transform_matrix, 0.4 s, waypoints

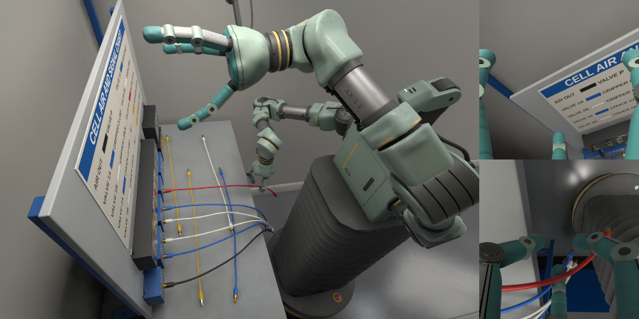R 356 -195 878, 2 1 -100, -86 51 -1, 38, tips 0 -27 146, 23 13 146, -24 14 146. L 655 40 1536, 98 0 -17, 0 -100 0, 142, tips 0 82 147, 71 -41 147, -71 -41 147. Base. Camera 639 403 1732, -19 -65 -74, -98 20 8
right matrix: -0.514 -0.858 0.018 0.356 -0.858 0.514 0.010 -0.195 -0.017 -0.010 -1.000 0.878; gripper: 0.038; thumb: 0.000 -0.027 0.146; index: 0.023 0.013 0.146; middle: -0.024 0.014 0.146
left matrix: 0.174 0.000 0.985 0.655 -0.004 -1.000 0.001 0.040 0.985 -0.004 -0.174 1.536; gripper: 0.142; thumb: 0.000 0.082 0.147; index: 0.071 -0.041 0.147; middle: -0.071 -0.041 0.147
base: 0.000 0.000 0.000

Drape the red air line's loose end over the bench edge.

right matrix: -0.515 -0.857 0.016 0.356 -0.851 0.513 0.112 -0.189 -0.105 0.044 -0.994 0.852; gripper: 0.060; thumb: 0.000 -0.034 0.147; index: 0.030 0.017 0.147; middle: -0.038 0.023 0.146
left matrix: 0.174 0.000 0.985 0.655 -0.002 -1.000 0.001 0.040 0.985 -0.002 -0.174 1.536
